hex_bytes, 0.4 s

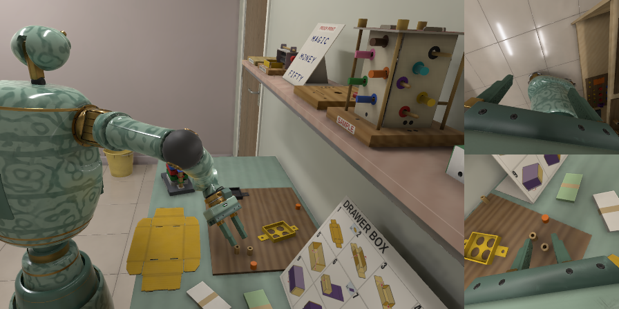R 44 619 792, 53 71 -47, -67 0 -74, 38. L -626 757 1297, 0 100 0, 92 0 -38, 110. Base. Camera 1482, 2 40 92, 100 -4 0

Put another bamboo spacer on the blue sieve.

77180C886800800800BEE800800800800800800000800800800
